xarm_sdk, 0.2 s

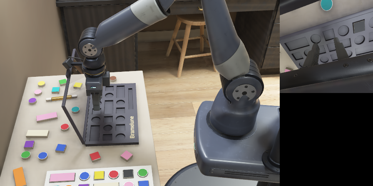R 500 31 60, 3 0 -100, 17 -99 1, 37. Base. Camera 252 829 781, 10 -76 -64, -99 -13 -1
arm.set_servo_cartesian([499.9, 30.6, 60.0, 179.6, -1.5, 9.6])
arm.set_gripper_position(288)
base.move(0.0, 0.0, 0.0)

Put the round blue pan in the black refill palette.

arm.set_servo_cartesian([490.2, 79.0, 67.4, 180.0, -2.5, 10.1])
